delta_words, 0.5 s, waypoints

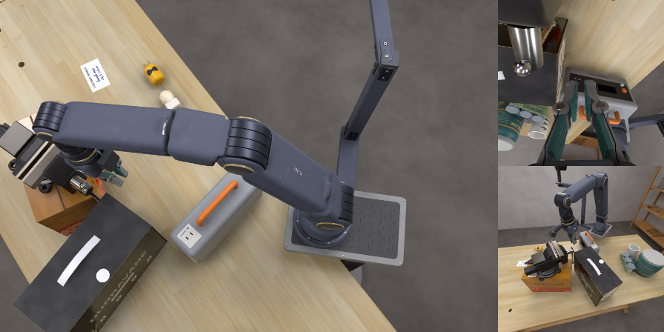R -266 914 277, 18 98 -8, 41 0 91, 9. Camera 1164, -1 95 31, 100 1 0

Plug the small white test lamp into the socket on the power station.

R right 24 down 27 away 114 tipnear 4 cw 11 tipright 8 open 36
